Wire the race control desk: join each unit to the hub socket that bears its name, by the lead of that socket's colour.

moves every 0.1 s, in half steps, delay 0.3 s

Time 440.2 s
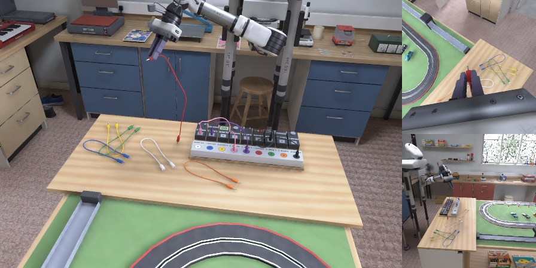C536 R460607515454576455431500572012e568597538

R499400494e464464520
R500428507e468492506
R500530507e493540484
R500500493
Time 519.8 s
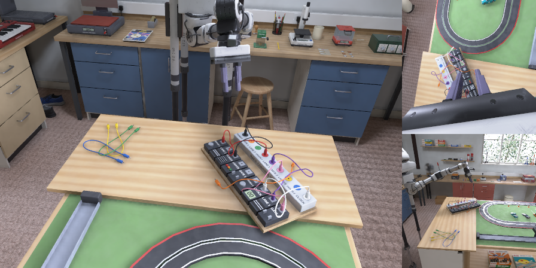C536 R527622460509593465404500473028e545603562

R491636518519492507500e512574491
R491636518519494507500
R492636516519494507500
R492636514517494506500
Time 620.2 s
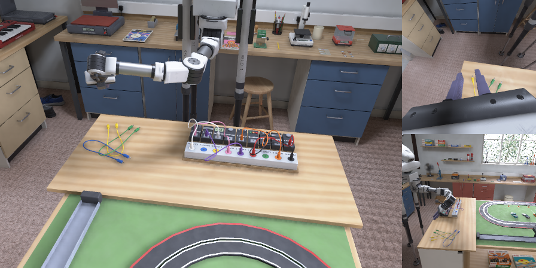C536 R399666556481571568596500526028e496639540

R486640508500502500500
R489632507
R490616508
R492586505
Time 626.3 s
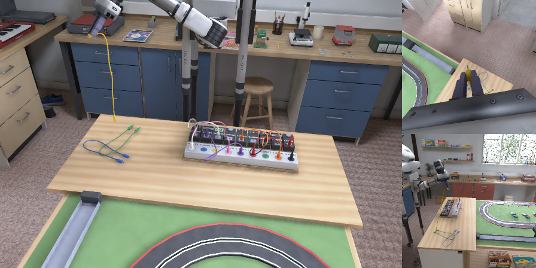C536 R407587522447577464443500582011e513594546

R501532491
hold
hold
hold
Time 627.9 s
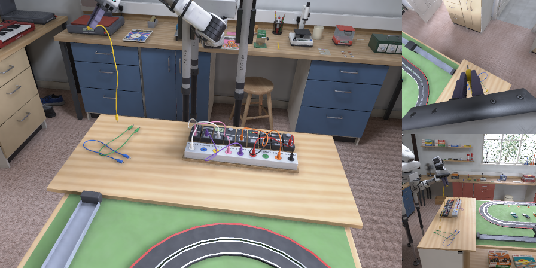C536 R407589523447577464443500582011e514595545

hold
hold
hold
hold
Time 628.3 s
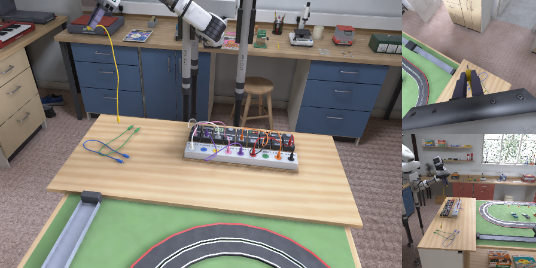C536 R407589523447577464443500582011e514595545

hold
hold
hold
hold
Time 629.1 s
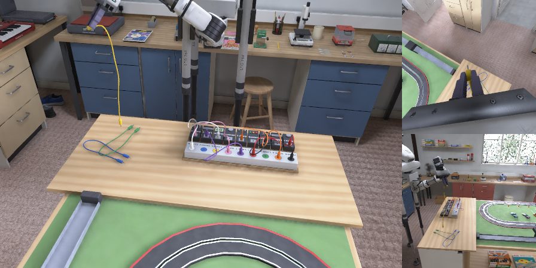C536 R407589523447577464443500582011e514595545

hold
hold
hold
hold
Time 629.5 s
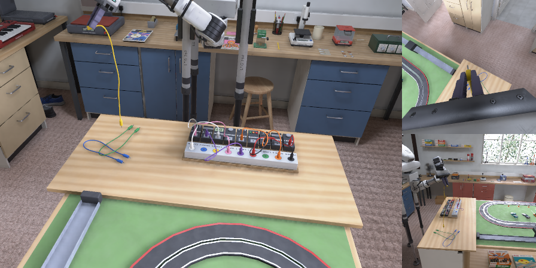C536 R407589524447577464443500582011e514595545

hold
hold
hold
hold
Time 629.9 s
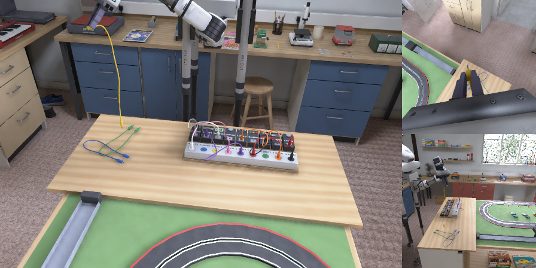C536 R407589523447577464443500582011e514595545

hold
hold
hold
hold
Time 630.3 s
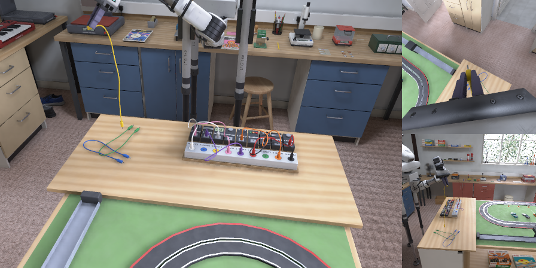C536 R407589524447577464443500582011e514595545

hold
hold
hold
hold
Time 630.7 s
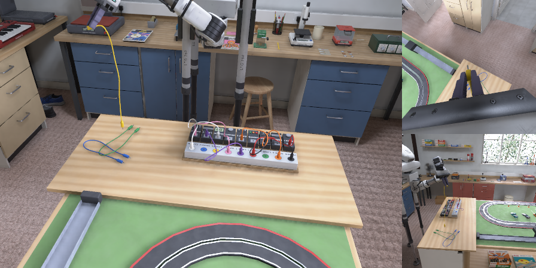C536 R407589523447577464443500582011e514595545

hold
R505502492501494498500
R514502481501490498500
R525504464501482498500
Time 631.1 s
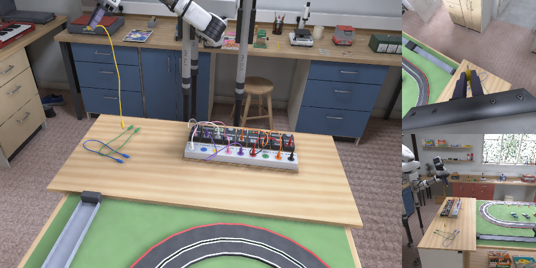C536 R407589524447577464443500582011e514595545

R533506450504476498500
R537506445504474498500
R539506444504474498500
R546508437503470495500e506496501
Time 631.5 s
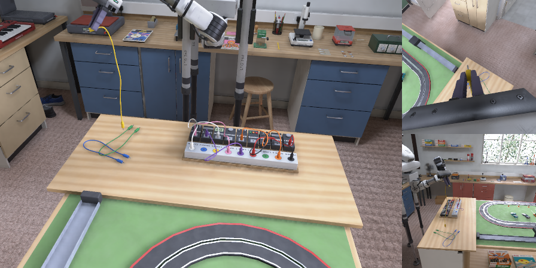C536 R412590517452578459435500576011e516594546

R553508427505464496500e503496502
R562508411505458496500e501492503
R572508403508452495500
R576508401508450495500
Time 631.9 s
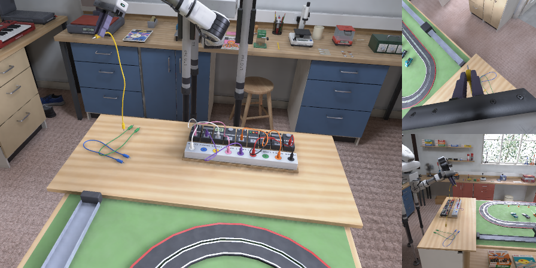C536 R420592504464580453420499560011e517593546

R570508407507454497500
R562506416505460496500
R554506428504464498500
R546504441504470498500
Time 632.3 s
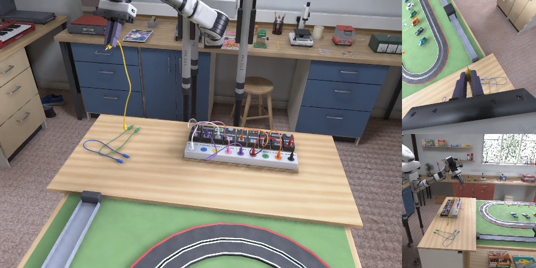C536 R435594485482584448405499532011e516591547

R542504448504474498500
R536502454503478499500
R530500460503480499500
R522500472503486499500
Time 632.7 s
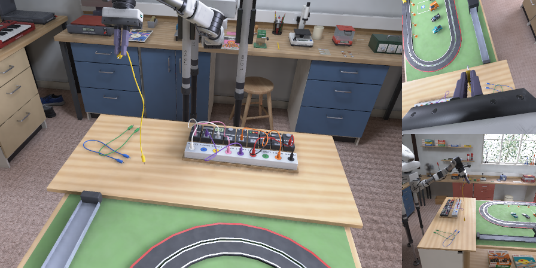C536 R445595472495586449400500510010e511590548

R514500481501490498500
R508500491
hold
R500500500
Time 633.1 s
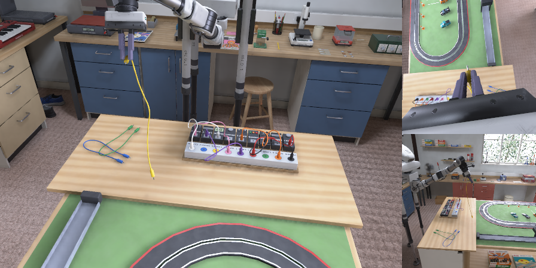C536 R449595465501587450400500499011e505589549

hold
hold
hold
hold
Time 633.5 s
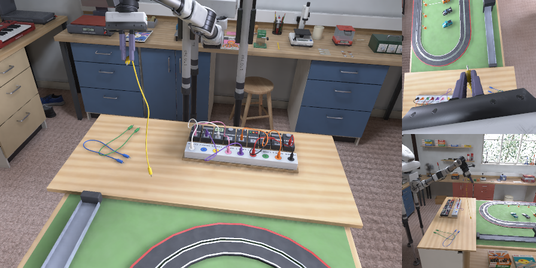C536 R450595465501587450400501498011e505589549

hold
hold
hold
hold
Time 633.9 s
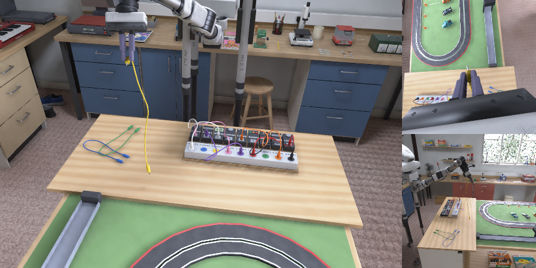C536 R450595465501587450400501498011e505589549

hold
hold
hold
hold
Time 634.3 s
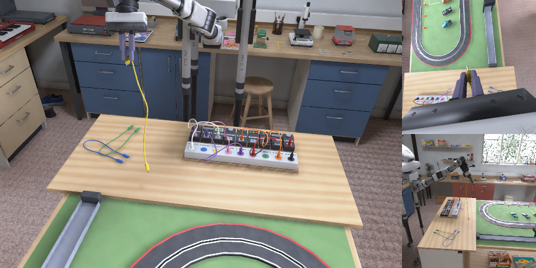C536 R450595465501587450400501498011e505589549

hold
hold
hold
hold
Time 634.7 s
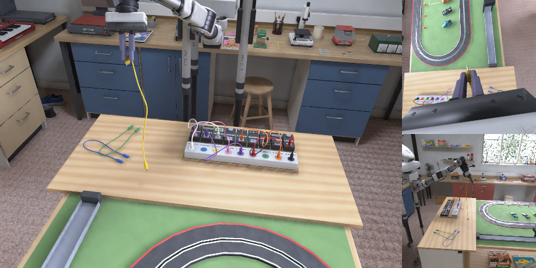C536 R450595465501587450400501498011e505589549

hold
hold
hold
hold
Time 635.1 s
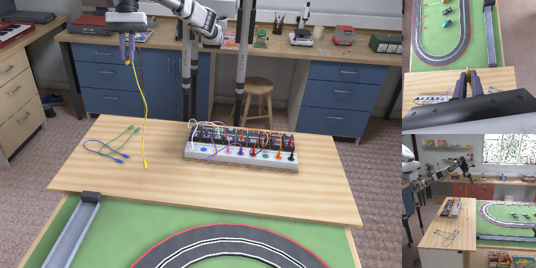C536 R450595465501587450400501498011e505589549

hold
hold
hold
hold
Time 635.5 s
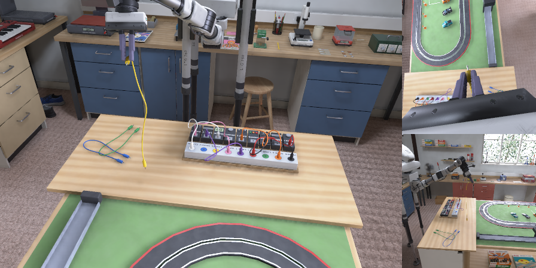C536 R450595465501587450400501498011e505589549

hold
hold
hold
hold
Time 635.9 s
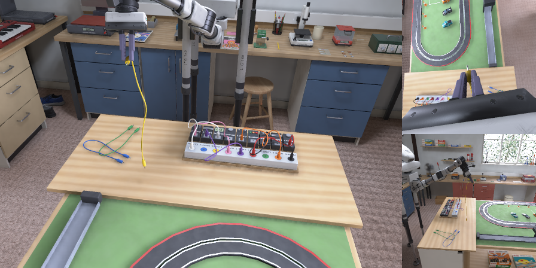C536 R450595465501587450400501498011e505589549

hold
hold
hold
hold
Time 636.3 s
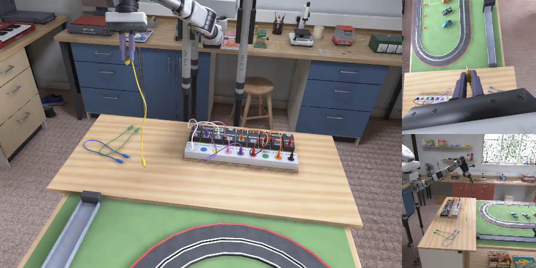C536 R450595465501587450400501498011e505589549

hold
hold
hold
hold
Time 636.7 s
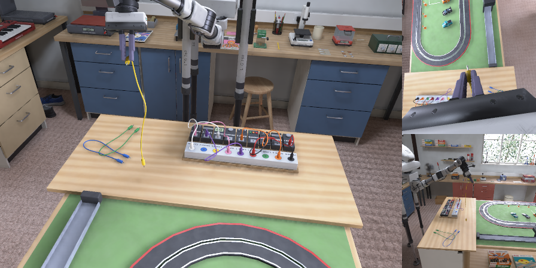C536 R450595465501587450400501498011e505589549

hold
hold
hold
hold
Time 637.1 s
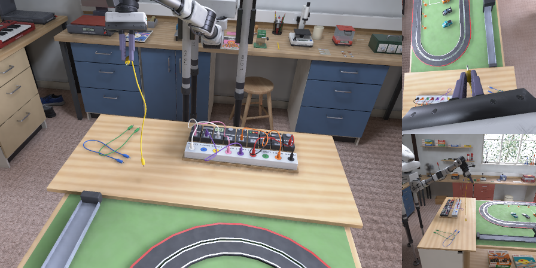C536 R450595465501587450400501498011e505589549

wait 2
R502524501500498500500
R503552502
R516590505503496502500
R529610514506496501500
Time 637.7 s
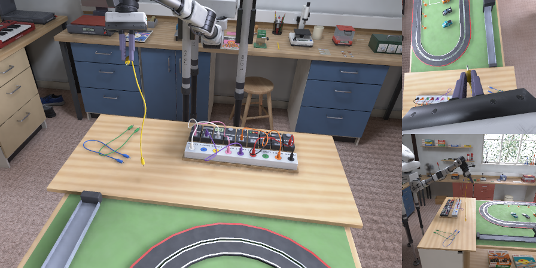C536 R450596465501587450400501498011e506590549

R560608528515494502500e600560475
R586590544522494502500e606554486
R607570555531494503500
R614560559536494503500e605520513
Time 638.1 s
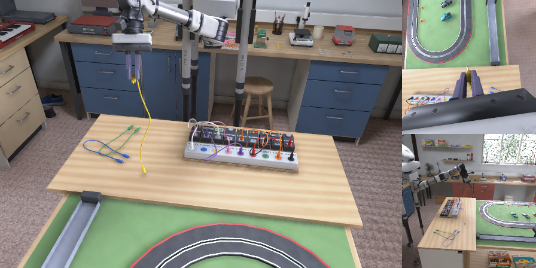C536 R456616468502588453400500495011e522600543

R615558557542494505500e597506522
R614560559547494503500e588498529
R610568559551496506500e577500527
R603576554552494507500e567498528
